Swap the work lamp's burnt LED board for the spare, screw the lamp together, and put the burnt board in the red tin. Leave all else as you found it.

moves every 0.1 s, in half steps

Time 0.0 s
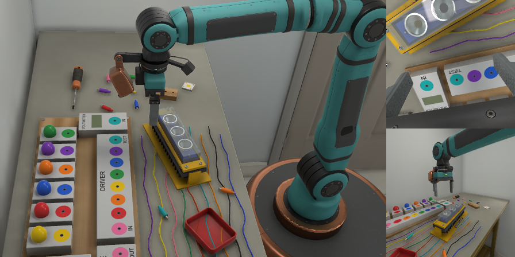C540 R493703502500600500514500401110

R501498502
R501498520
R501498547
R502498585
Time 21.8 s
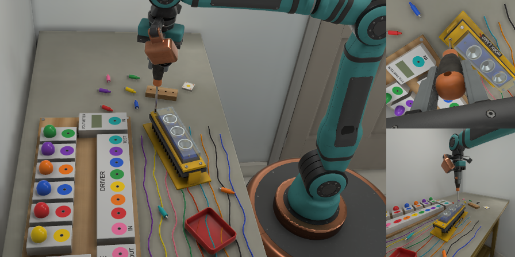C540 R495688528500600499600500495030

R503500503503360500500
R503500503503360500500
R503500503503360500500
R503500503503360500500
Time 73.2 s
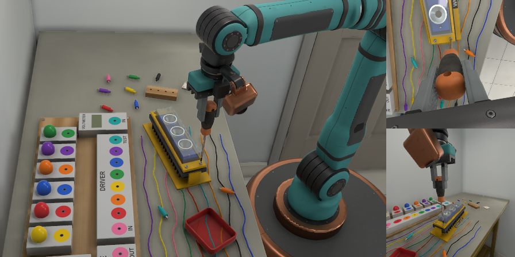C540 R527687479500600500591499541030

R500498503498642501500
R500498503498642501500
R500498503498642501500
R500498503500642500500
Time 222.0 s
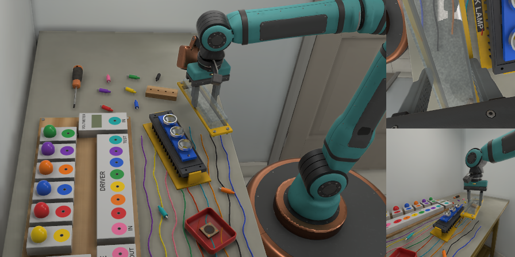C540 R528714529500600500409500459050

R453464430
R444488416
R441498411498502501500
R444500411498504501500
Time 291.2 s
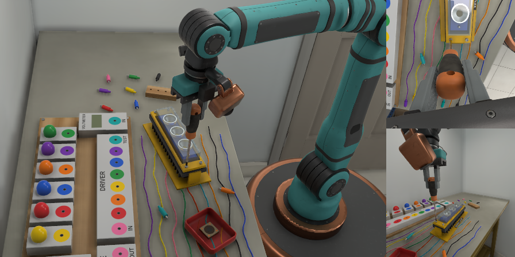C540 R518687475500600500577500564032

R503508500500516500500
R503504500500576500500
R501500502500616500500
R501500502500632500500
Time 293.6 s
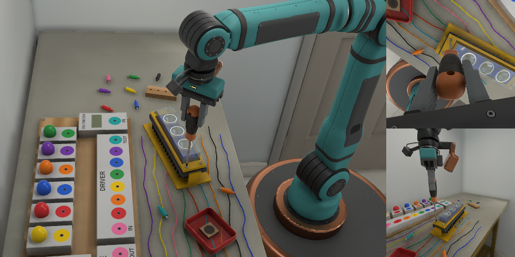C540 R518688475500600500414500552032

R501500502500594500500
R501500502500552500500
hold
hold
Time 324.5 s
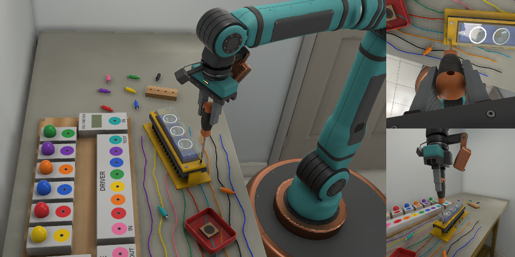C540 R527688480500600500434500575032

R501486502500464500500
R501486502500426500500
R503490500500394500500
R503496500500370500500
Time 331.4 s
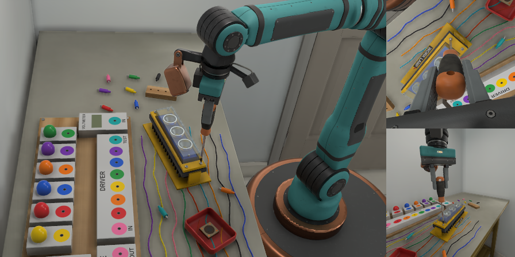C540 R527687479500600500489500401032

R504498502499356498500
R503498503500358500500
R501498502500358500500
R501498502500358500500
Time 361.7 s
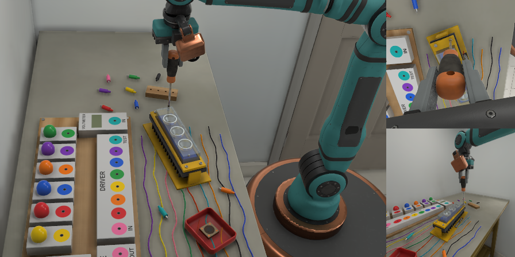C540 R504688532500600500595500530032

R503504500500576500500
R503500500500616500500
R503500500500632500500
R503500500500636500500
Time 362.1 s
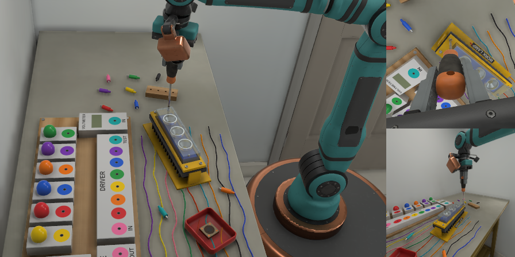C540 R504688532500600500595500468032

R502500499500638500500
R502500499500638500500
R502500499500638500500
R503500500501638502500
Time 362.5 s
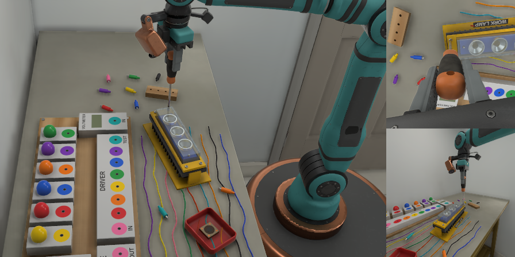C540 R504688532500600500552500415032

R503500500501638502500
R503500500501638502500
R500500500500638500500
R500500500500638500500
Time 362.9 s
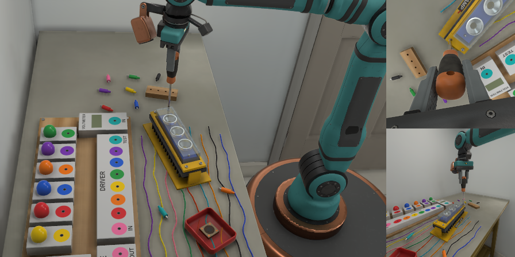C540 R504688532500600500465500406032

R501500502500638500500
R503500500501638502500
R503500500503638500500
R503500500502638499500
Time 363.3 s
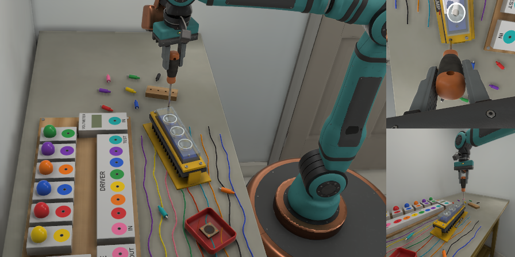C540 R504688532500600500409500460032

R501500502502636499500
R501500502500636500500
R501500502502638499500
R503500500502638499500
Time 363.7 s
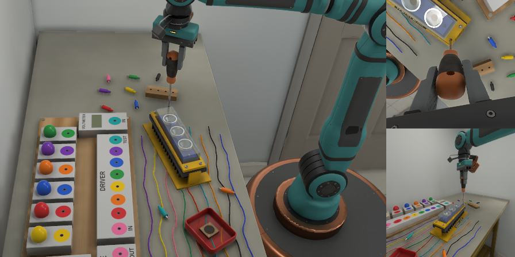C540 R504688532500600500407500537032

R503500500502638499500
R503500500502636499500
R503500500500630500500
R501500502500592500500
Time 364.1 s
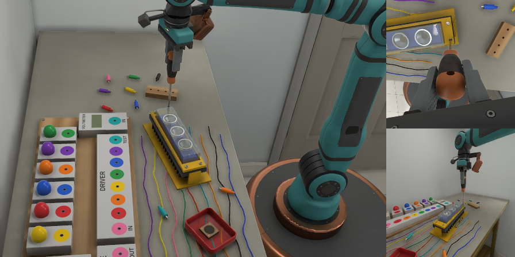C540 R504688532500600500452500588032

R501500502500550500500
hold
hold
hold
hold
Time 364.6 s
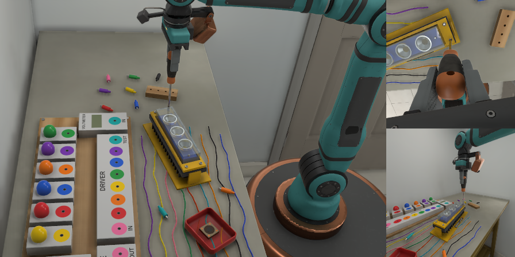C540 R504688532500600500473500596032

R503494500500484500500
R502486499500464500500
R502486499500426500500
R502488499500392500500
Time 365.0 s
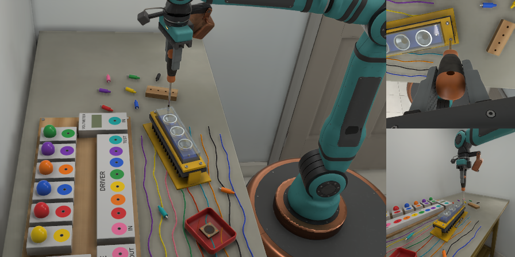C540 R504687532500600500449500586032

R503494500500368500500
R503496500501360502500
R503498500501358502500
R503498500501358502500
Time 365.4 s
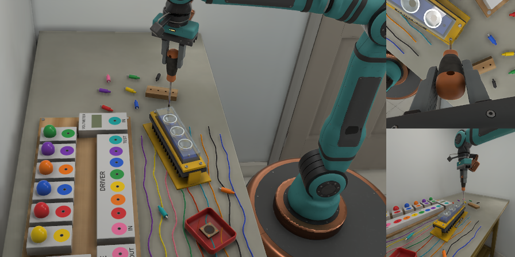C540 R504687532500600500402500522032

R503498500500358500500
R503498500500358500500
R503498500500358500500
R503498500500358500500
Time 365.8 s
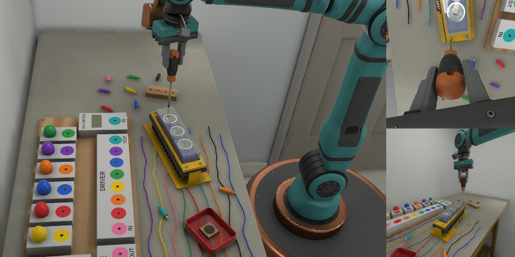C540 R504687532500600500418500443032

R503498500498358501500
R503498500498358501500
R503498500498356501500
R503498500500356500500
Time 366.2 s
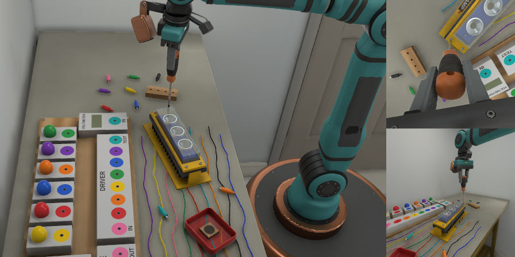C540 R504687532500600500487500401032

R501498502500356500500
R501498502500358500500
R501496502500358500500
R503496500500358500500
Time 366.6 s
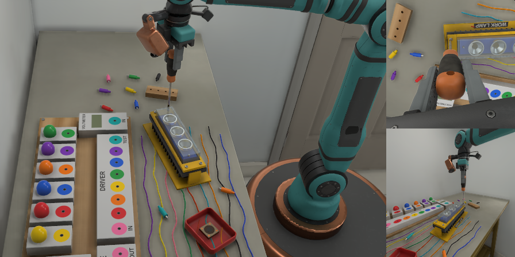C540 R504687532500600500565500424032

R503496500500358500500
R503498500500358500500
R501498502500358500500
R500500500500364500500
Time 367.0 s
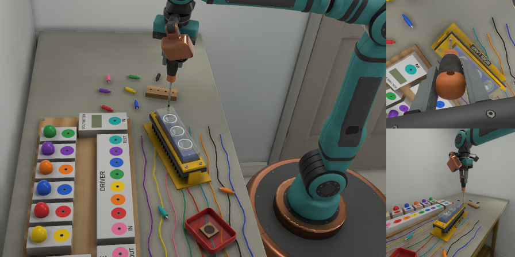C540 R504687532500600500600500497032

R500504500500396500500
R502510499
R503508500502514499500
R503504500502576499500
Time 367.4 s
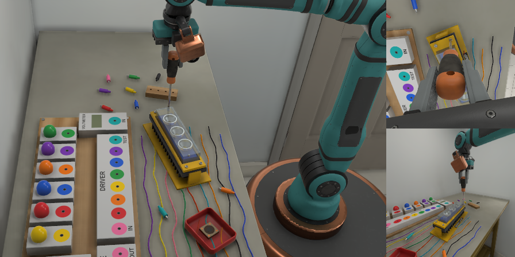C540 R504688532500600500597500523032

R503500500500616500500
R503500500500632500500
R503500500500636500500
R503500500500636500500
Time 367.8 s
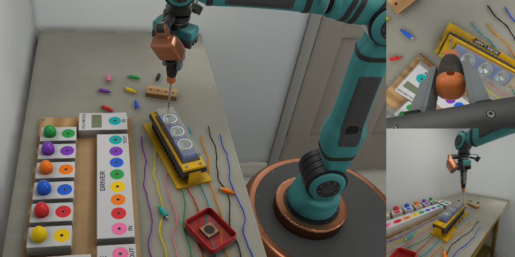C540 R504688532500600500587500450032

R503500500500636500500
R503500500500636500500
R502500499500636500500
R502500499500636500500
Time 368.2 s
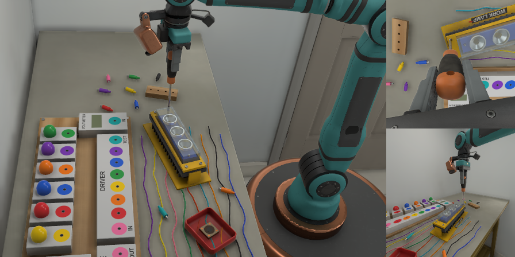C540 R504688532500600500527500404032

R502500499500638500500
R503500500500638500500
R503500500500638500500
R503500500500636500500
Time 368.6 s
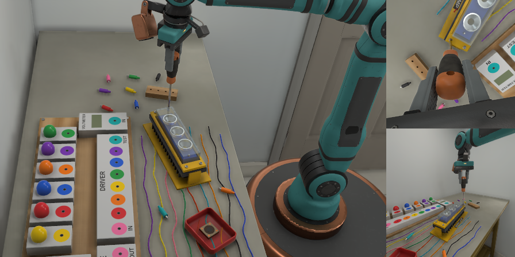C540 R504688532500600500450500413032

R500500500502636499500
R500500500502636499500
R500500500502636499500
R503500500500636500500
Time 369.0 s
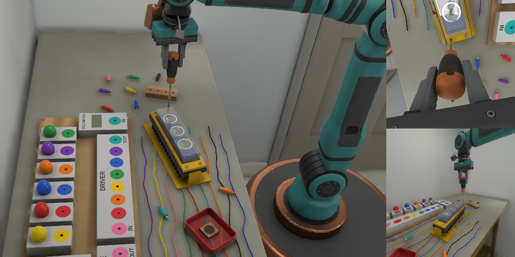C540 R504688532500600500403500474032

R503500500501636502500
R503500500500638500500
R503500500502638499500
R501500502502630499500
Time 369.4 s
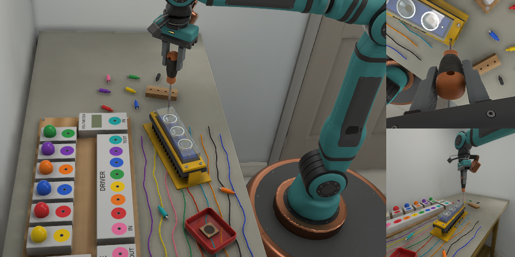C540 R504688532500600500414500551032

R503500500502592499500
R503500500500550500500
hold
hold
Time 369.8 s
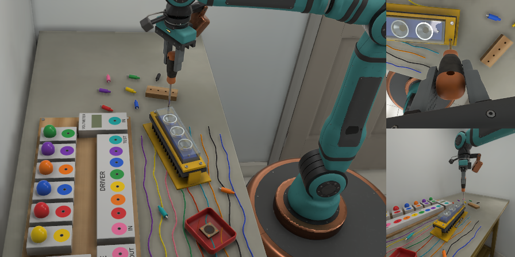C540 R504688532500600500433500574032

hold
hold
R501500502500546500500
R500502500500584500500
R500502500500584500500
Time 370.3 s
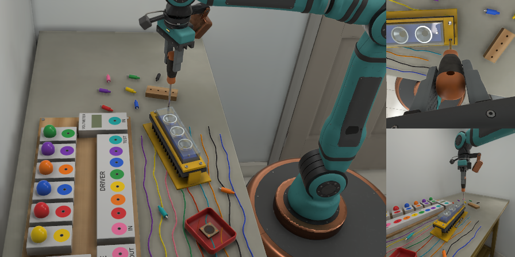C540 R504688532500600500449500586032

hold
hold
R501502502500506500500
hold
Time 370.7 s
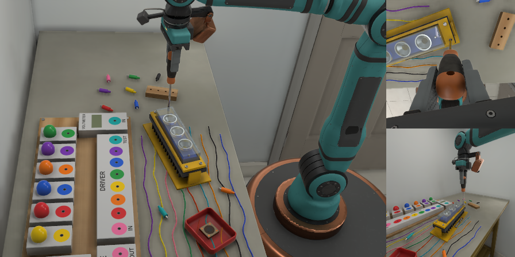C540 R504688532500600500468500595032

hold
R503494500500486500500
R502486499500466500500
R502486499500426500500
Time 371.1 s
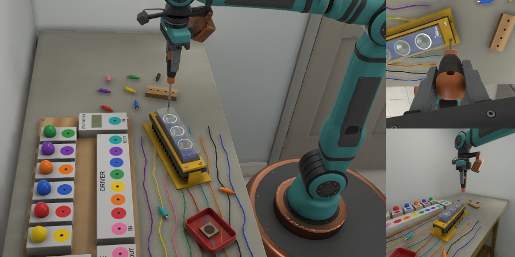C540 R504688532500600500462500593032

R503488500500392500500
R503494500500368500500
R503496500501360502500
R503498500501358502500
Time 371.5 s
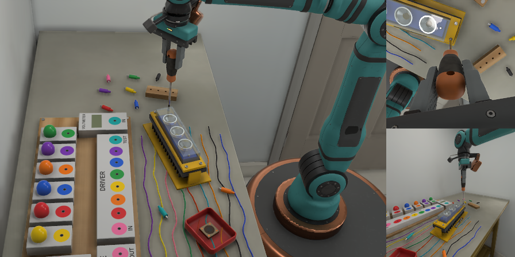C540 R504687532500600500412500548032

R503498500501358502500
R503498500500358500500
R503498500500358500500
R503498500500358500500
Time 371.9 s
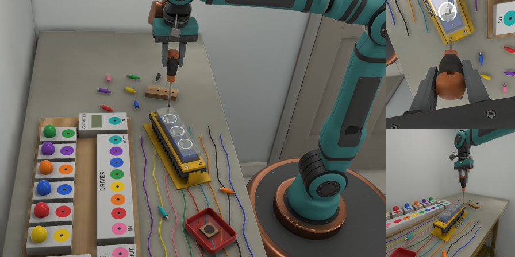C540 R504687532500600501405500468032

R503498500498358501500
R503498500498358501500
R503498500500358500500
R503496500500356500500
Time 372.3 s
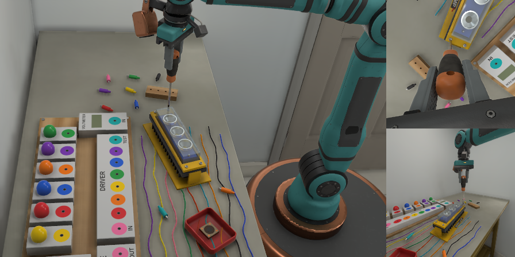C540 R504687532500600500460500408032

R503496500500356500500
R501498502500358500500
R501498502500358500500
R501498502500358500500
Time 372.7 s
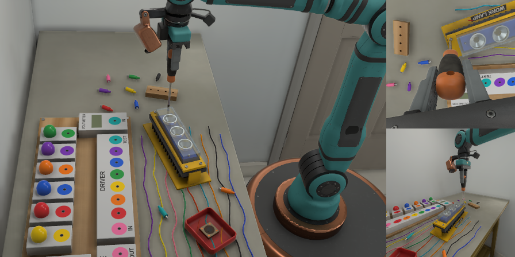C540 R504687532500600500541500409032

R503498500500356500500
R503498500499358498500
R503498500500358500500
R501498502500358500500
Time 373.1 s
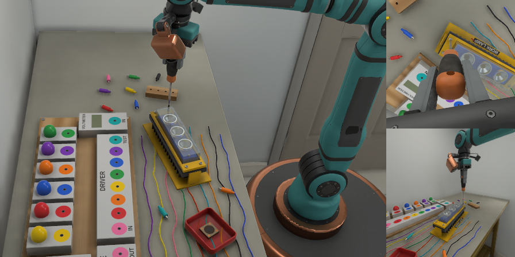C540 R504687532500600500595500469032

R501498502500364500500
R501504502500396500500
R500508500502440499500
R502508499502498499500
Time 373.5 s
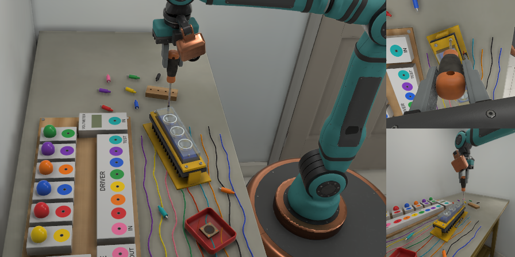C540 R504688532500600500594500533032

R502504499500542500500
R503500500500570500500
R503500500500578500500
R503500500500560500500
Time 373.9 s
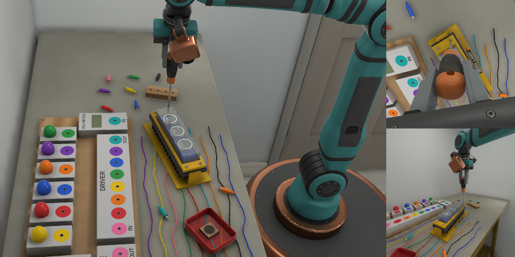C540 R504688532500600500599500511032

hold
hold
hold
hold
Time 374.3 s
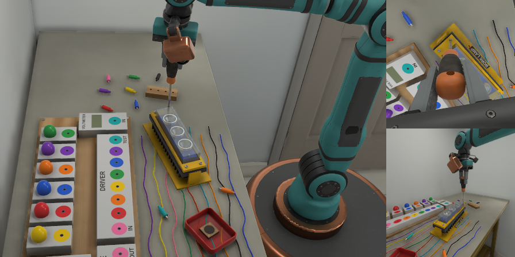C540 R504688532500600500600500492032

R501500502500550500500
R503500500500588500500
R503500500500588500500
hold
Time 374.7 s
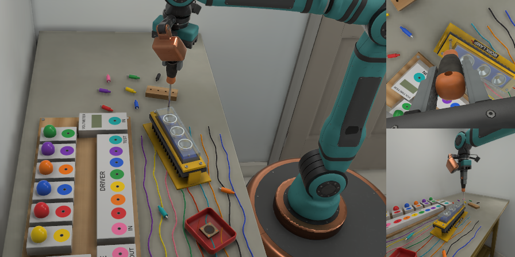C540 R504688532500600500591500459031

R503500500500522500490
R501500502500508500490
R501500502500504500490
hold
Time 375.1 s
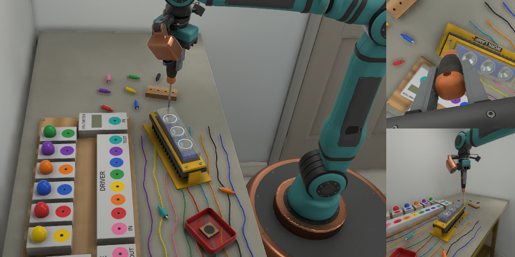C540 R504688532500600500588500452030

hold
hold
R493472495501496502500
R480448489501488502500
R458444478501474502500
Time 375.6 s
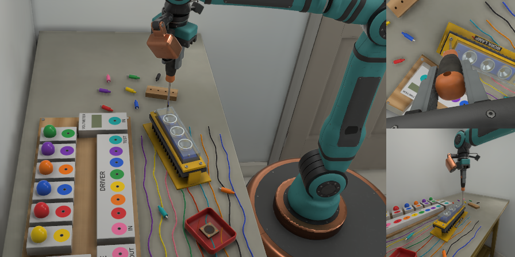C540 R503685531500600500589500454030

R444466475500458500500
R452490478500428500500
R474496488500400500500
R495496497498382501500
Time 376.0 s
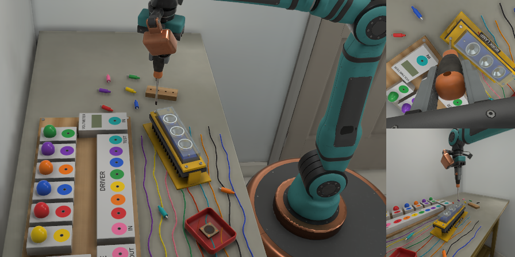C540 R495682528500600500599500488030

R503496500500376500500
R500498500500374500500
R500498500502372499500
R500498500500372500500
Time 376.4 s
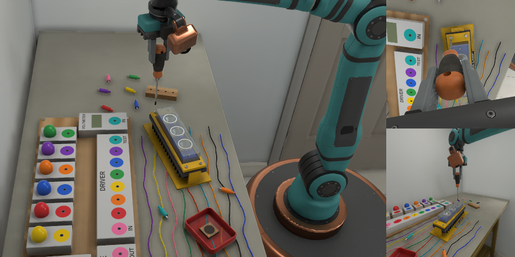C540 R494681528500600500582500558030

R503498500500378500500
R503498500500414500500
R503496500502454499500
hold
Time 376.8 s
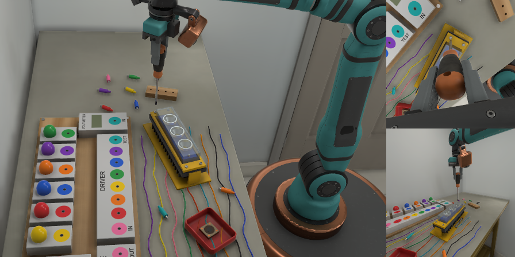C540 R495681528500600500539500592030

R502498499500496500500
hold
hold
hold
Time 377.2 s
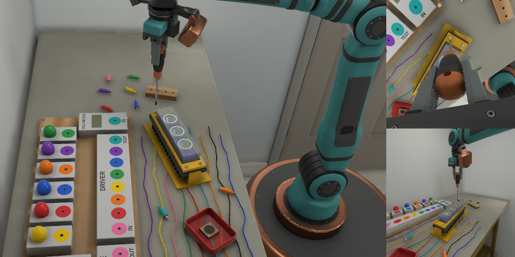C540 R494682528500600500537500593030

R501510502
R501524502
R501530502500498500500
R503526500
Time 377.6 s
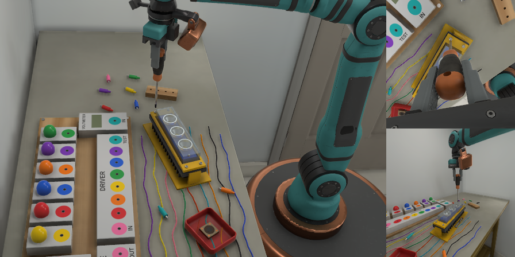C540 R494684528500600500537500593030

R503522500
R503516500500502500500
R502510499500514500500
R502504499500532500500
